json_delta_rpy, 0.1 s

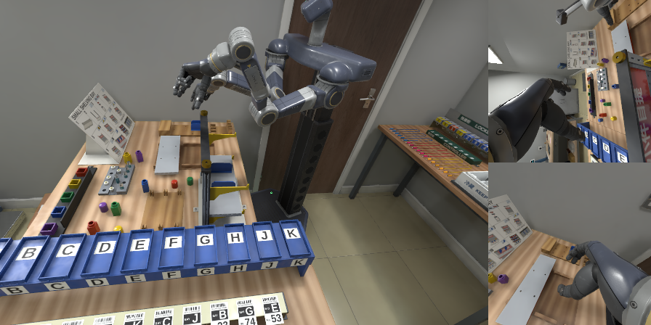R 566 -119 1129, 39 -17 -90, -29 -95 5, 56, tips 15 11 124, 23 82 126, 6 82 125, -10 40 66, -22 40 59. L 670 189 1292, 54 17 -82, -34 94 -3, 92, tips 15 7 124, 24 -101 125, 6 -100 125, -10 -40 65, -21 -39 60. Base. Camera 848 907 1610, -40 -69 -61, -90 43 10

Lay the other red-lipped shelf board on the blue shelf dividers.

{"right": {"position": {"x": 0.1, "y": -0.6, "z": -0.1}}, "left": {"position": {"x": 0.1, "y": -0.8, "z": 0.1}}, "base": {"forward": 9.4, "left": -20.7, "turn_left": -0.1}}
